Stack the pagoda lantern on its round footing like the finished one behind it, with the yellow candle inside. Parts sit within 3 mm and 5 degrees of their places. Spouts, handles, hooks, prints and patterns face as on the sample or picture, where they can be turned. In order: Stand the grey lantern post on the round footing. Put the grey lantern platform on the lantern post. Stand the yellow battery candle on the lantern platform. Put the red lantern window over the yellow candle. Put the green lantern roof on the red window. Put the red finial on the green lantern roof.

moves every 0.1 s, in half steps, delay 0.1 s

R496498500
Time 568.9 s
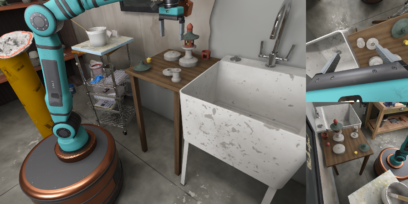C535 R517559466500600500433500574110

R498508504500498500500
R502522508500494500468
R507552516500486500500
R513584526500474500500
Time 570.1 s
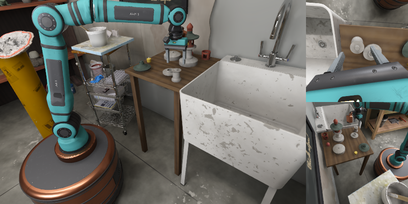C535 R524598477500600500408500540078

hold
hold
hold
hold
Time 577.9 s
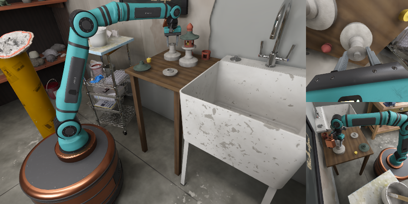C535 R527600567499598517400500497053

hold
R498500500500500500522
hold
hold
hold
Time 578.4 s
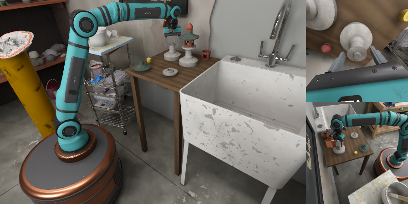C535 R527600567499599517400500497075

R498488498
R498476498
R494462490
R487454474498500500500
R470454449498500500535
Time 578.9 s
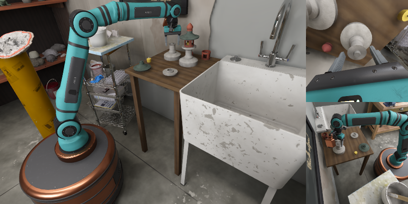C535 R526597567499598517400500497075

R449460422494500500500
R430472398494500498500
R418488385490500498500
R422510377490500498500
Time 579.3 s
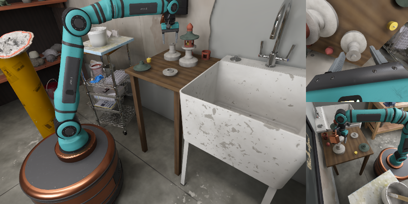C535 R521592557499599515400500497075

R431528372488500500500
R451542370488500500500
R471550365488500500500
R493556364488500500500
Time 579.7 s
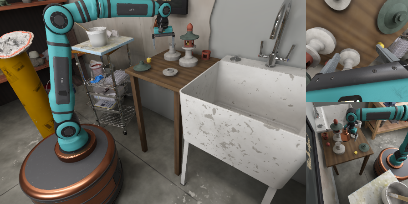C535 R509596534500600509400500497110

R513558365488500500500
R529560371490500500500
R542558376490500500500
R544550394492500498500
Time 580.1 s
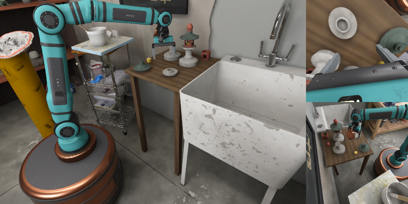C535 R511605513500600503400500497110

R537540419
R524524447496500498500
R513512474
hold
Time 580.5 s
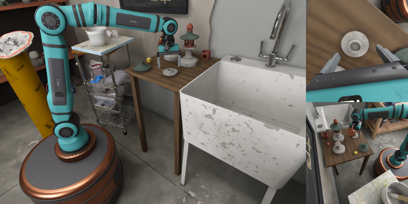C535 R517612500500600501400500497110

R500498498498500500500
hold
hold
R496508502
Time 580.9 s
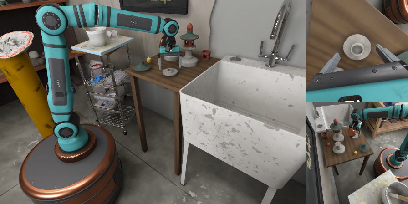C535 R517612499500600500400500497110

R496520502
R496534502
R498538502
R498534500
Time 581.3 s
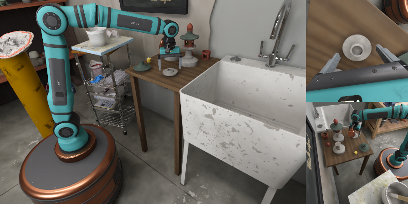C535 R517616500500600500400500497110

R498524500
hold
R496504500
hold
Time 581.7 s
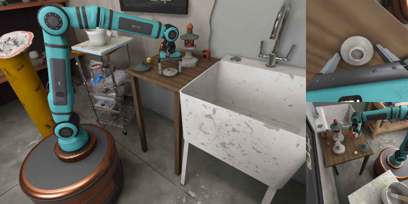C535 R517620500500600500400500497110

R498498500500500500473
hold
R498498500
hold
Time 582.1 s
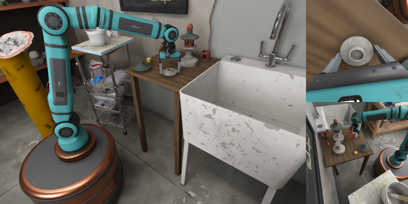C535 R517620500500600500400500497092

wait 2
R498488504
R498478512
R495458534
R490442558
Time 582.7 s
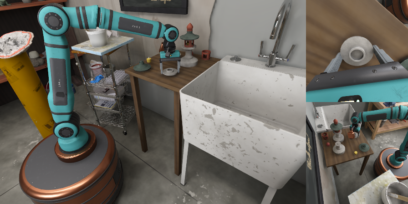C535 R517619501500600500400500497092

R483424581
R477414595
R476410603
R478410609
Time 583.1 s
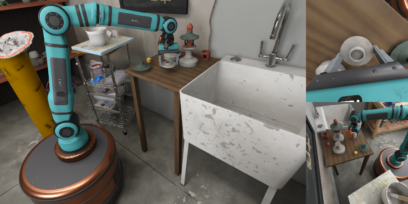C535 R516610511500600499400500497092

R486416615
R494422618
R506434624
R516442625
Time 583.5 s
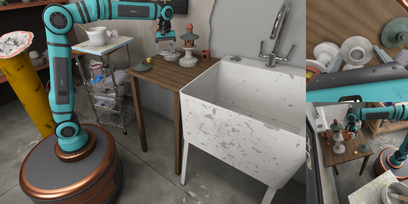C535 R513595531500600499400500497092

R531456627
R543468627
R552484622
R554496614
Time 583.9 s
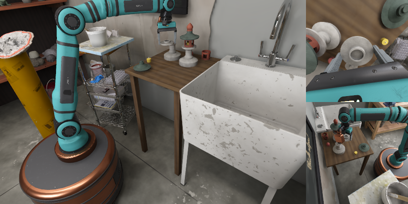C535 R519588551500600499400500497092

R545506588
R532512561
R517508531
R506504514
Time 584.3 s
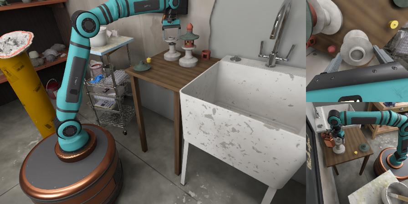C535 R526590565500600499400500497092

hold
hold
hold
R498500498
R498504498
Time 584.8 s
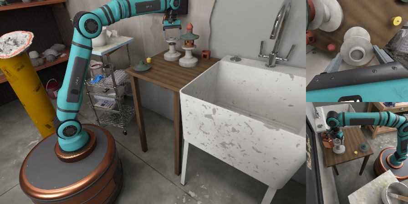C535 R527591567500600500400500497092

R498510498
R498512498
R496514500
R496514500
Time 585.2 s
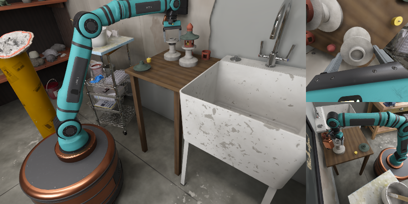C535 R527593566500600500400500497092

R496510500
R498506500
hold
hold
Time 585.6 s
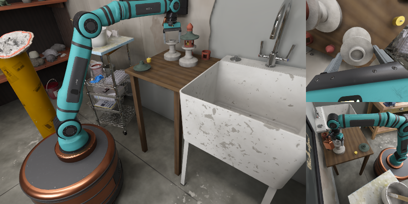C535 R526595567500600500400500497092

R498498498500500500518
hold
hold
R498498500
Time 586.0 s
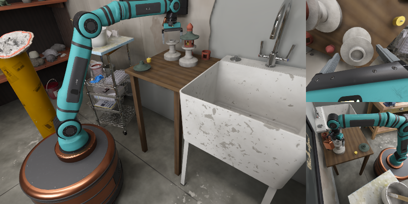C535 R527595566500600500400500497110

R498496500
R498484500
R494470500500500500460
R480450497500502500460
R462438491500504500460
R437436480500510498490
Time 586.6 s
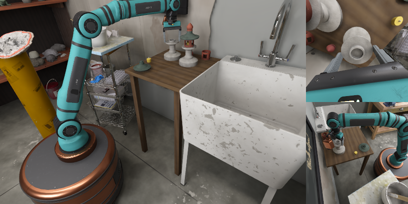C535 R525591566500600500400499497092

R419446469502518498490
R402472459502526500490
R394500454502532500500
R392532456500536500500
